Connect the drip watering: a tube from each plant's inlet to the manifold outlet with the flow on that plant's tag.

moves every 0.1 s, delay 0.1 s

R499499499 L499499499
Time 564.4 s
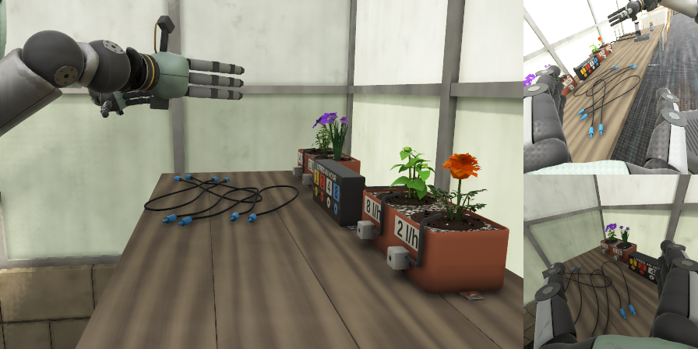C511 R473494473553507584584504446126t500425645i523574647m500574647r477574647e374530402 L401510596561509421425539447126t500576645i523426647m500426647r477426647e291488611

B502497497
B506490488
B512479477
R504502496 L504499496 B517468466
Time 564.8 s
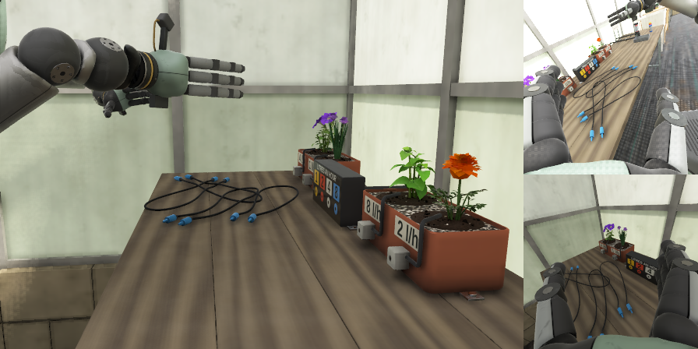C511 R474494469556507583583503444126t500425645i523574647m500574647r477574647e375530401 L405510594559509420424539448126t500576645i523426647m500426647r477426647e295488611

B522459457
B525452449
B528446442
B529444440
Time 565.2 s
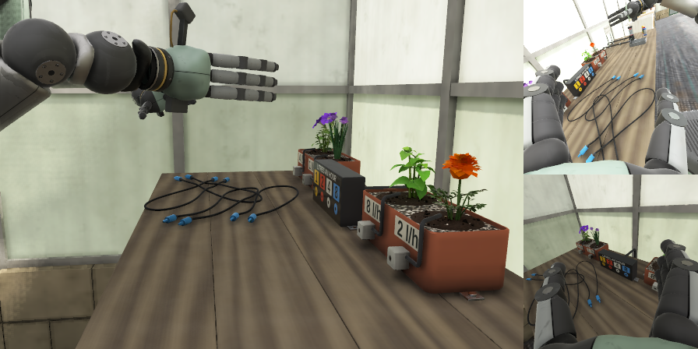C511 R491494438566507574574504433126t500425645i523574647m500574647r477574647e381530387 L439510571547509412417538459126t500576645i523426647m500426647r477426647e328489605

B530442438
B529443439
B527447442
B524453448
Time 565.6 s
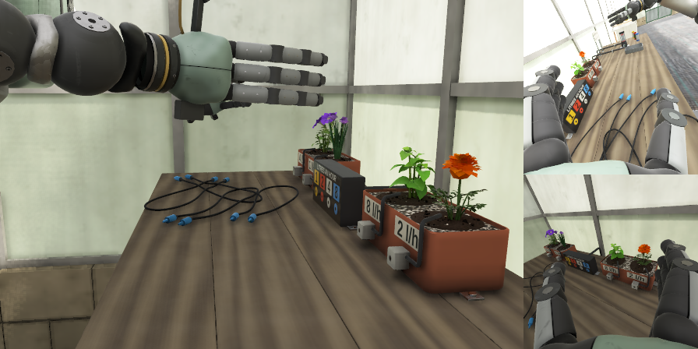C511 R505495390580507559559504419126t500425645i523574647m500574647r477574647e387530360 L482510531528510405410538477126t500576645i523426647m500426647r477426647e385488585

B521460456
B517468465
B512477475
B507488487
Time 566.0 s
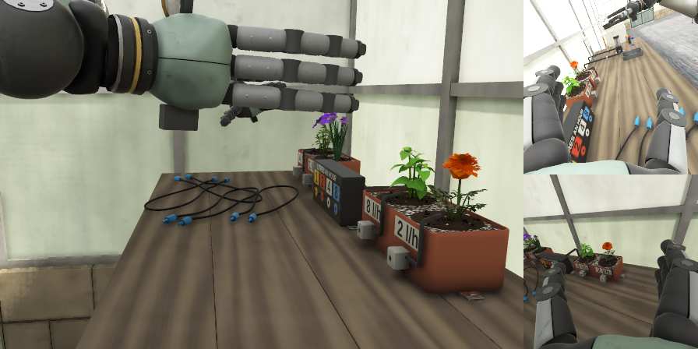C511 R508495365586507551551504414126t500425645i523574647m500574647r477574647e387530349 L499510507518510402409538487126t500576645i523426647m500426647r477426647e406488573

hold
hold
hold
hold
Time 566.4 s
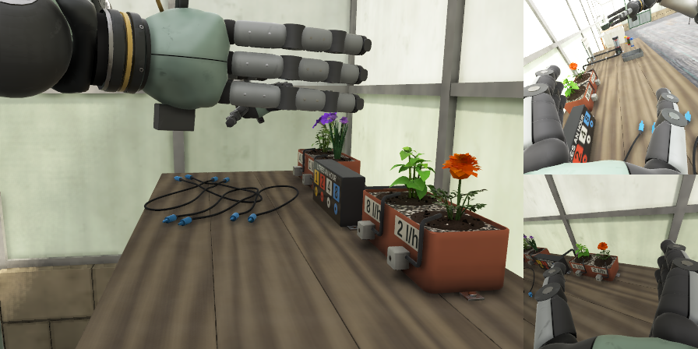C511 R507494363587507550549503413126t500425645i523574647m500574647r477574647e387530346 L501510505517509402409539488126t500576645i523426647m500426647r477426647e412488570

hold
hold
hold
hold
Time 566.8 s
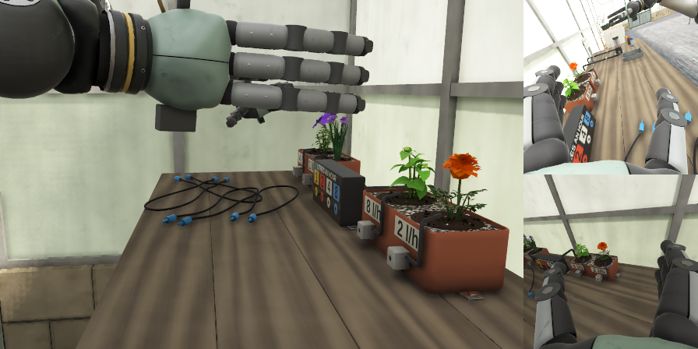C511 R508494362587507549549504413126t500425645i523574647m500574647r477574647e387530346 L501510504517509402408538488126t500576645i523426647m500426647r477426647e412488570

hold
hold
Li500498499r500498499
Li500491496r500491496
Li500483491r500483491
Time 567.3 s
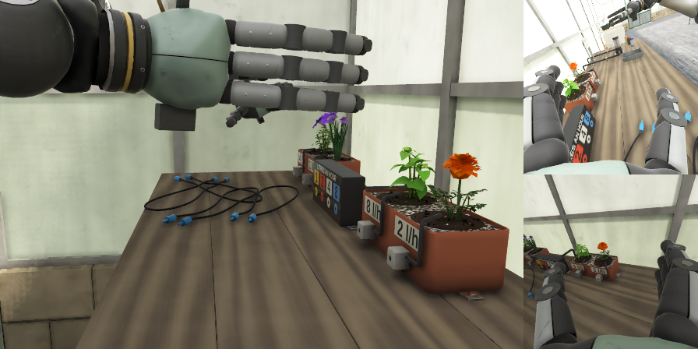C511 R508494362587507549549504413126t500425645i523574647m500574647r477574647e387530346 L501510505517509402409538488126t500576645i523426646m500426647r477426646e412488570

Li500481489r500481489
Li500481487r500481487
Li500486490r500486490
Li500492494r500492494
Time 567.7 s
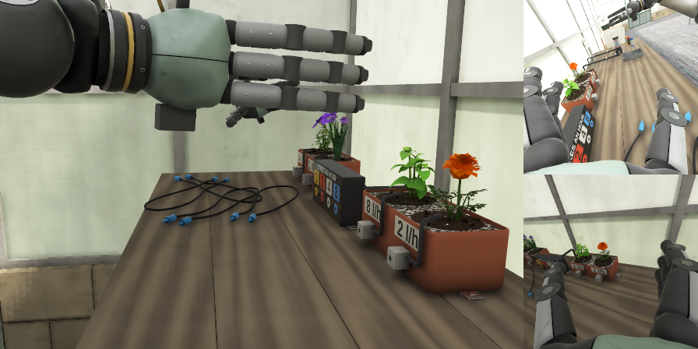C511 R508494362587507549549504413126t500425645i523574647m500574647r477574647e387530346 L501510505517509402409538488126t500576645i523406635m500426647r477406635e412488570

hold
hold
L498505496503502493500t500496500m500504500
L497511493507505485500t500493500m500507500
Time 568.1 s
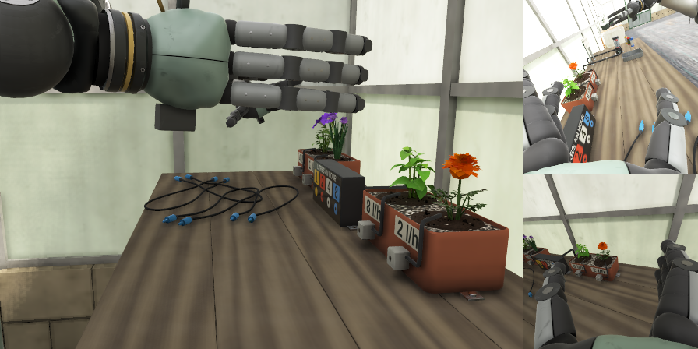C511 R508494362587507549549504413126t500425645i523574647m500574647r477574647e387530346 L501511504516510402410542490126t500575645i523398629m500427647r477398629e412488570

L497514492511508478500t500490500m500509500
L497516491513510473500t500490500m500510500
L497517491513512471500t500491500m500510500
L497516492513514470500t500492500m500511500
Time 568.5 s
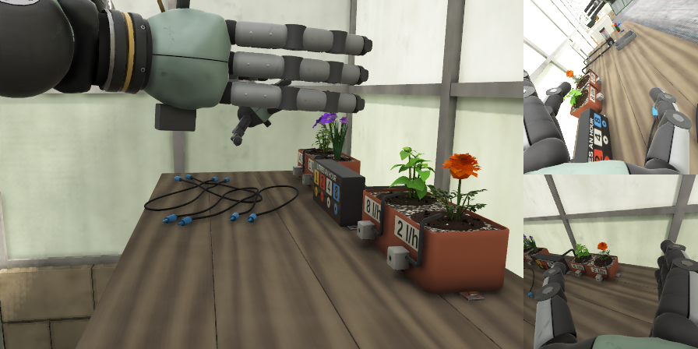C511 R508494362587507549549504413126t500425645i523574647m500574647r477574647e387530346 L500517501509521403428569508109t500564646i523398629m500438647r477398629e416484571

L497515493512515469500t500494500m500511500
L497515493511516470500t500494500m500511500
L497514493511518470500t500494499m500511498
L497514493510518470500t500493499m500511493
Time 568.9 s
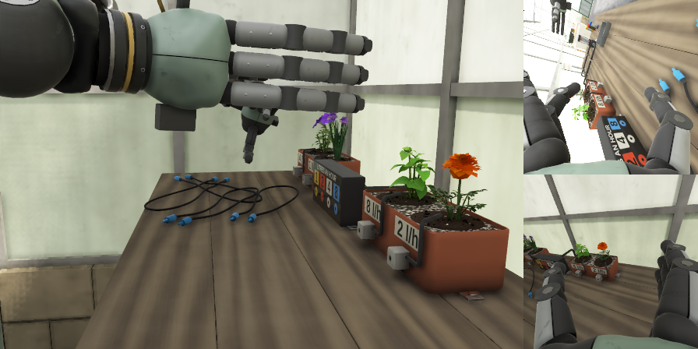C511 R508494362587507549549504413126t500425645i523574647m500574647r477574647e387530346 L499526498498537407478590537085t500556646i523398629m500453646r477398629e425480571

L498514493509519471500t500492499m500511489
L497513493509521471500t500491499m500511486e518492498
L498513494508521472500t500491496m500510490
L498514495507522472500t500491493m500510495
